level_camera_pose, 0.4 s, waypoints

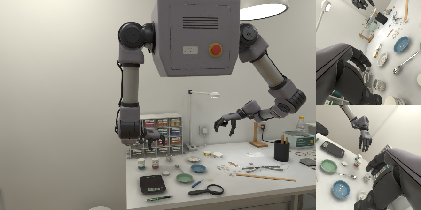R 388 330 1168, -33 94 7, -94 -33 11, 70, tips 15 4 125, 24 89 125, 5 89 125, -11 40 66, -27 38 60. L -15 414 1183, 18 88 43, -90 33 -30, 64, tips 15 -7 124, 24 -86 125, 5 -86 125, -11 -40 66, -27 -38 59. Base. Camera 1332, 0 13 99, 100 3 0
R597583542467594507406467511070t500500500i500500500m500500500r500500500l500500500 L496603546518588543410533470064t500500500i500500500m500500500r500500500l500500500 B500500500

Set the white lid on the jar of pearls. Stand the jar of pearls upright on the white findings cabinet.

R600593541456589490425469559070t500500499m500501500 L508611540514596524402518488064t500501500r500501500
